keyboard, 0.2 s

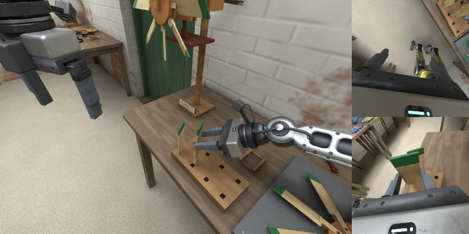R 81 363 333, -79 50 35, 43 3 90, 50. L -196 163 237, 0 100 0, 94 0 -34, 110. Base. Camera 539, 0 63 77, 100 0 0

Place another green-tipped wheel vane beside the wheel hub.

R> d29 r3 w3 k7 e6 j2 x10
